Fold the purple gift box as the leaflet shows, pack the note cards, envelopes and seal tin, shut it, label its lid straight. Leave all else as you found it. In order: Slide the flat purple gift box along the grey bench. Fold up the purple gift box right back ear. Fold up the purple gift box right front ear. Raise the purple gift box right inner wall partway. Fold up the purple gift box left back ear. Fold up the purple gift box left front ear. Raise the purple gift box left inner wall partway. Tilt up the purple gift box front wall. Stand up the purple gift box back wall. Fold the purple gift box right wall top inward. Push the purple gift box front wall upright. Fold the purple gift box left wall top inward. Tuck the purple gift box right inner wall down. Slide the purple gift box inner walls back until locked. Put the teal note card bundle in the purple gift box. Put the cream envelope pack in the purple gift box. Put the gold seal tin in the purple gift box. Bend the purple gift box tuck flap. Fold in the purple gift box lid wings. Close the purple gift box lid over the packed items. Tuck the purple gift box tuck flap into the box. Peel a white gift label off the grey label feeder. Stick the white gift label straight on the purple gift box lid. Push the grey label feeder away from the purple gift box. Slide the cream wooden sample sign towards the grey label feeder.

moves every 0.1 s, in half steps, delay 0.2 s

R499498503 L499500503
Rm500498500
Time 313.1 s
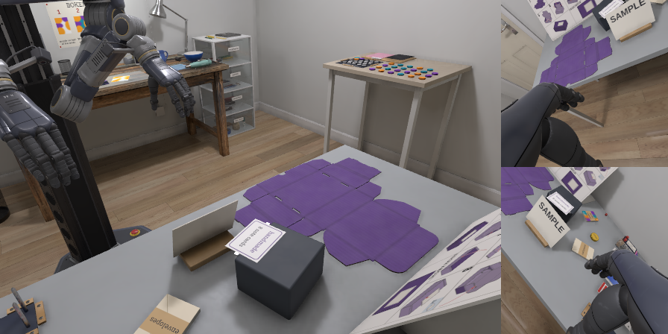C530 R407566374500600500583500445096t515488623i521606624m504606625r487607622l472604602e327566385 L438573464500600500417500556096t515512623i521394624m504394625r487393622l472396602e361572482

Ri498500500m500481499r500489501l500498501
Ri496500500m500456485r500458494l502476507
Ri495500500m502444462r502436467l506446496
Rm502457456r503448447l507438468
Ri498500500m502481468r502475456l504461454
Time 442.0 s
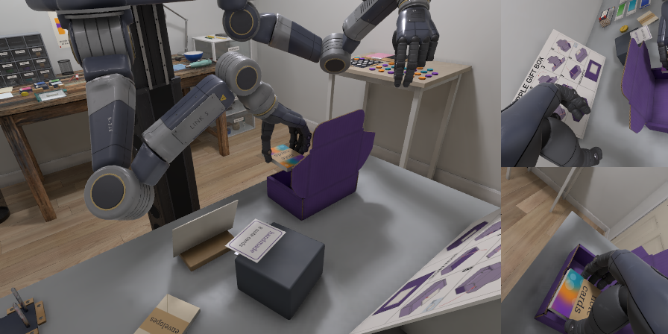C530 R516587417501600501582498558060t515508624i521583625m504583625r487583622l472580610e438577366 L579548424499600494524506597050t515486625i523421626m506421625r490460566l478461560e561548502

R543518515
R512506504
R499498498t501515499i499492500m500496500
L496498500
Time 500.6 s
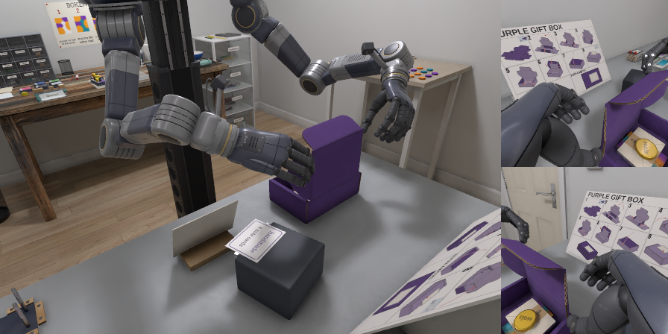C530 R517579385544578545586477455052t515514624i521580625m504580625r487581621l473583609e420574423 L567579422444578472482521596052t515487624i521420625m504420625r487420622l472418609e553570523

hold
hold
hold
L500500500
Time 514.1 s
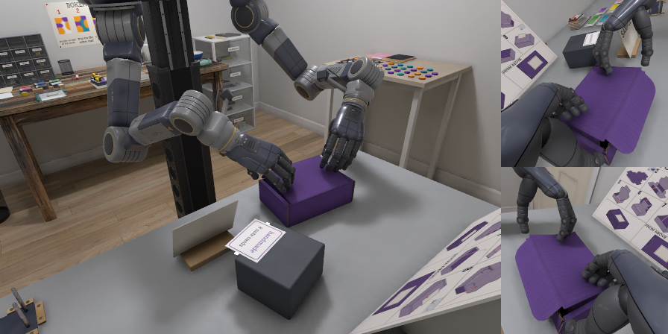C530 R507596407522592531593490464063t514508625i521586625m504586625r487587622l472588609e413586438 L542596426463593499520509598060t515490624i521417625m504415625r488415621l472414609e548575522

R494494507502504504500t500497500i500503501m500503501r500503500l501501500 L532470498507486501500t500489500i500510500m500505500r500505500l500506500
R495488504500506506500m500503501 L527484491512478504500t500497500i500505500m500505500r500505500l500505500e519478492
R498484501501508508500t500497500i500502500m500503500r500503500l500502499 L523496487515470505500t500498500i500502500m500504500r500503500l500503500
R500482500502508510500l499503499 L520500485517466504500t500501500m500501500
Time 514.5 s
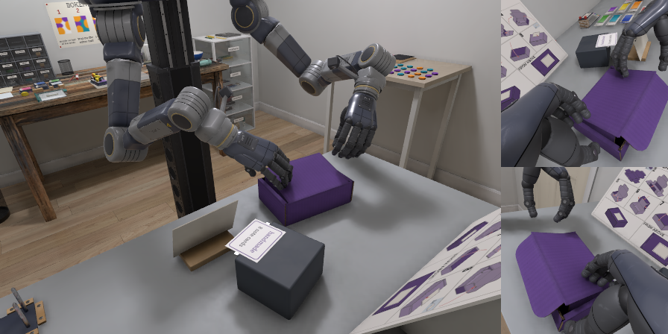C530 R505595409521593531592492461068t515506625i521589626m504589625r487589622l473589609e413587439 L550589426461592499513506599035t515478624i521429625m504427625r488427621l472425609e552571521

R499480498503508512500t500498500i500502500m500502500r500502500l499504499 L517502484517466504500t500495499i500503499m500500499
R501478497503512514500i500502500l500502500 L519502484517466504500t500499500i500501500m500501500
R503478497504516516500t500498500i500502500r500502500l500502499 L520502485517466506500t500495500i500502500m500502500
R506478498504516516500 L520502485517466504500t500500501i500499501m500501501
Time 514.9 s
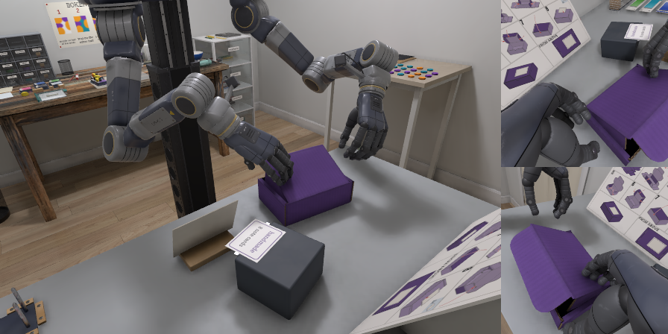C530 R505591408515594531589501453074t515503625i521591626m504594625r487592622l472593608e415584434 L555590422457590501484491598030t515476624i521432625m504429625r488430621l472428609e554567518

R507478495504514516500i500501500m500499500r500501500 L522502485517466504500t500496500i500502500m499500500
R510476492504514516500 L519502484517468504500t500501500i500499500
R511476491505516517500l500499501 L520502485517466504500
R516476496506516519500 L518502486517466506500
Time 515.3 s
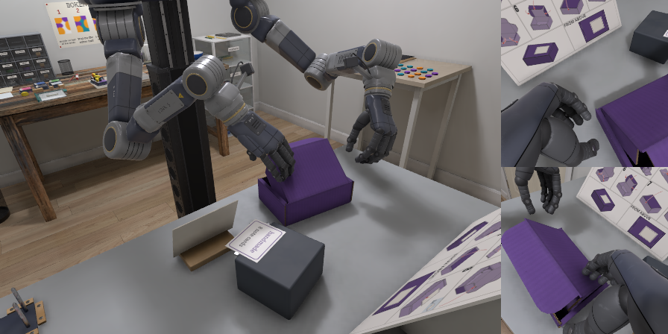C530 R506587407508594532583512445076t515502625i521592625m504593626r487593622l472594607e419580429 L559590419454589502463479591028t515474624i521432625m504431625r488430621l472428609e555565515

R522474500503516523500l500499500 L520502485517466506500m501500500e506470472
R532474509498516527500 L520502485517468504500
R542474518492516529500l500501500 L520502485517468504500
R550480523492516527500 L518502486517466504500
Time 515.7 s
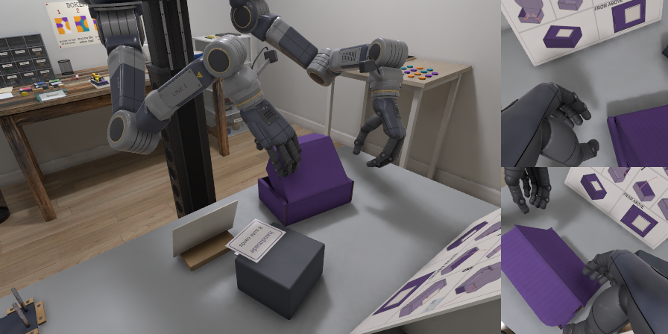C530 R511581406497594535572526436076t515501625i521593625m504593626r487593622l472593608e427571421 L564591415450586501443466575030t515475624i521431625m504430625r488430621l472428609e556560509

R554488526495514524500e574444496 L516502485517466504500
R556500531497508519500e567454505 L513504484517466504500
R555508534496506512500 L506508483517468504500
R546510529497506508500 L494522468512480502500
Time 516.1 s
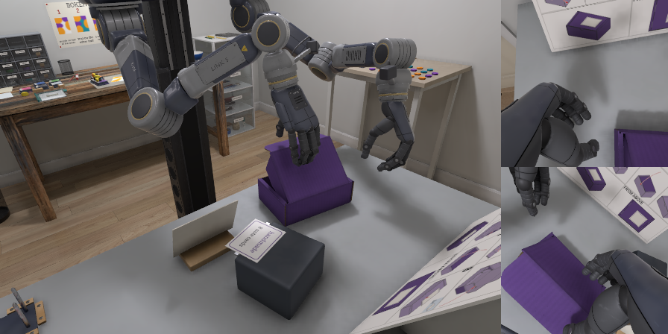C530 R521578411482593532558536427076t515501625i521593625m504593626r487593622l472594607e444559418 L568592411446584499428455553030t515475624i521431625m504430625r488430621l472428609e555554502

R532508521498504505500 L478534451504492500500
R515504511 L463544440502496499500
R503500503498500501500 L456546440
L470528463
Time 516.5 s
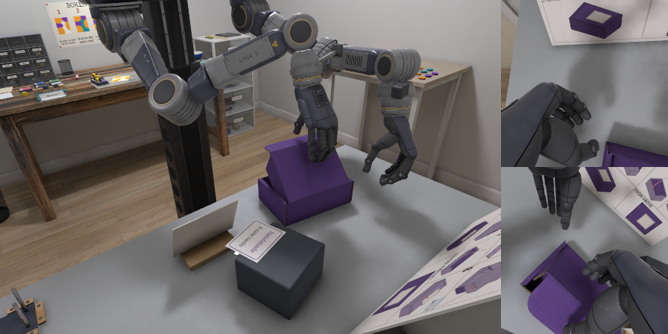C530 R531580416477592531553538425076t515501625i521593625m504593626r487593622l472594607e455553422 L564599401445583498423450539030t515475624i521431625m504430625r488430621l472428609e548548489

hold
hold
hold
hold
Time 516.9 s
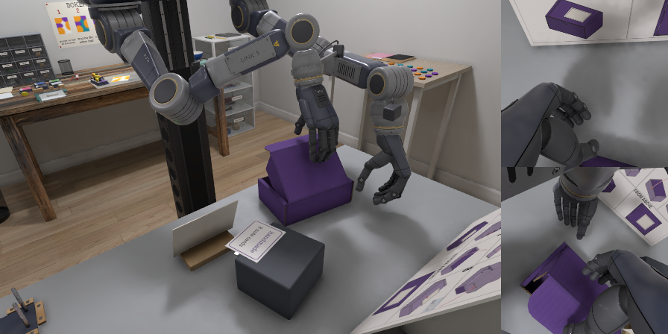C530 R531580416477593530553538424076t515501625i521593625m504593626r487593622l472594607e456553422 L561603396445584498423450539030t515475624i521431625m504430625r488430621l472428609e544546483

hold
hold
R496500500
L497498503
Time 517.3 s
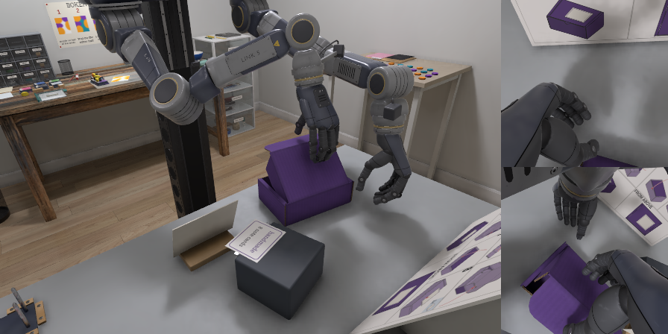C530 R531580416477593530553538424076t515501625i521593625m504593626r487593622l472594607e456553422 L561603396445584498422450539030t515475624i521431625m504430625r488430621l472428609e544546484

R498498501
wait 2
R497502503t500504500i500495500m500495500r500495500l500497501 L474508500500502500500
R495504504499502498500 L454516499500504500500
R493504505m500495500r500495500l500496501 L449518501500504500500
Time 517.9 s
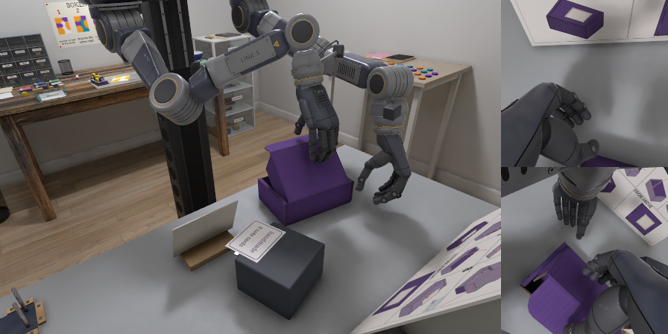C530 R531581416477593530553538424076t515502625i521593626m504593626r487593622l472594607e455553422 L561603396445584498423450539030t515475624i521431625m504430625r488430621l472428609e543547484

R493504505497502499500t500504500i500496500m500496500r500496500l500496501 L457512505500504500500
R495504504497502499500t500504500 L472506511
R496504506497502497500m500499500r500496500l500496500 L488500513
R493510509485502491500i500497500m500497500l500497500 L496500510
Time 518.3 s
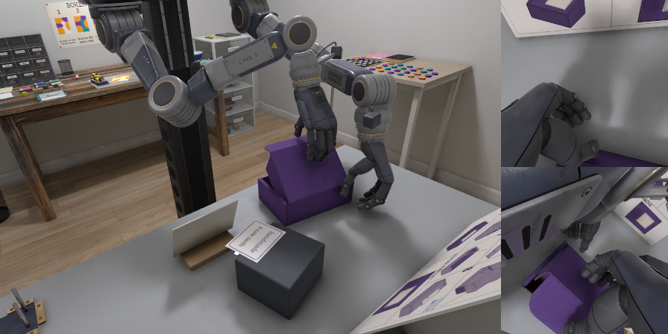C530 R530582417478593529553536423065t515506625i521587625m504586626r487586622l472589609e454555422 L551607396445584500424450542030t515475624i521431625m504430625r488430621l472428609e543553486

R490514513476502484500t500501500i500499500m500499500r500497500l500497500
R489516515473502481500t500506500i500497500m500498500r500496500l500496500
R490516513473502481500t500507500
R492516512475500482500t500508500i500496500m500498500r500496500l500496500
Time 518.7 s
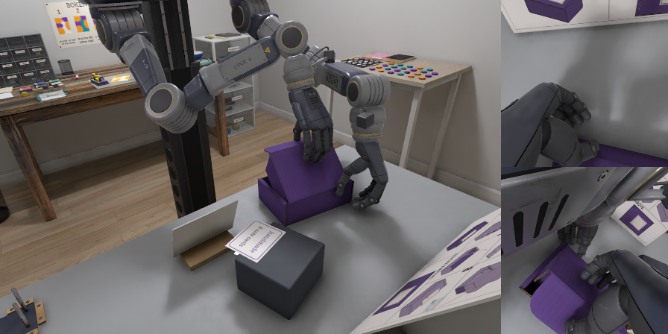C530 R529584418485597520554525419061t515508625i521584625m504584626r488583622l473585609e451559422 L550607397445584500424450542030t515475624i521431625m504430625r488430621l472428609e543554487

R495516509478500483500t500507500i500496500m500497500r500496500l500497500e469526504 Lt499501500
R496514506479500485500t500506499m500496499r500496500l500497500
R495510504481500486500t500507499i500496499m500496499r500496500l500497500
R496508502485500489500t500507499m500496499r500497500l500497500 Lt499502501
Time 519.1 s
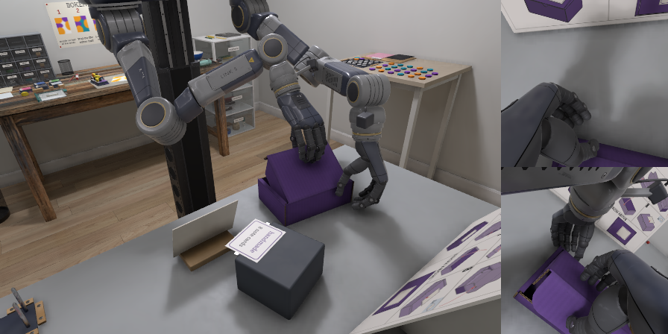C530 R528588419499600502555502417054t515513625i521580626m504582626r488579622l473580609e443567424 L550607397445584500424450542029t515475624i521431625m504430625r488430621l472428609e543553487

R498506501488498492500t500507500i500496500m500497500r500497500l500497500
R499506498488498492500m500497500r500497500l500497500
R499506498487498490500t501506499i500497500l500497500 Lt499503500
R497508499484498487500t501507499i500497500m500497500r500497500l500497500
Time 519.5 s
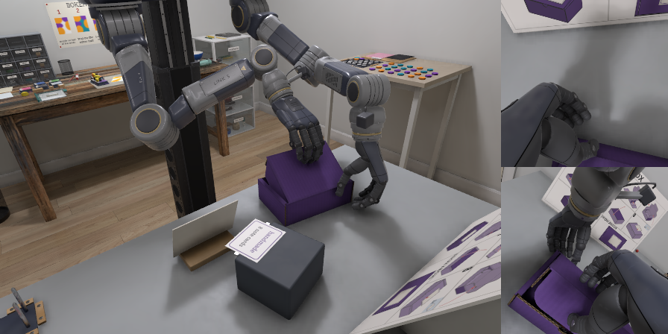C530 R528589419509599489555486418046t515516624i521576625m504577625r488574622l473576609e438571425 L550607397445584500424450542029t515475625i521431625m504430625r488430621l472428609e543553487

R496512502481500484500t501508499l500497500
R496514502481498484500t500506500i500498500
R497514503481498486500e473516507
R496514502484498487500 Lt499504501
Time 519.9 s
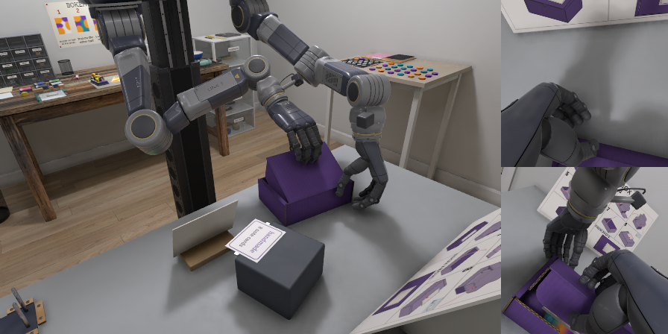C530 R528591419519595477554470421040t515519624i521573625m504574625r488571622l473573609e432576428 L550607397445584500424450542029t515474624i521431625m504430625r488430621l472428609e543553487

R496512502487498490500 Lt499505501
R497512503491500493500t500501500i500501500r500504500l500504500 Lt498505501
R497512503491500495500t500500501i500502500l500505500
R497512503497500497500t501500500 Lt498506500
